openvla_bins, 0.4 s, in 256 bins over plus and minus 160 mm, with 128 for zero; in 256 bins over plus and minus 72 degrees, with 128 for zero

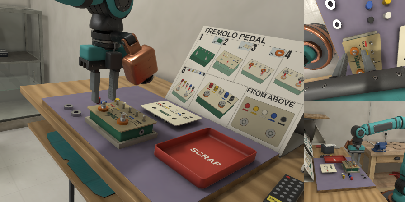R -116 -12 636, -11 93 34, 76 -14 63, 35. Camera 312, 11 -93 -34

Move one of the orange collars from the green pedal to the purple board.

126 142 133 128 128 128 82
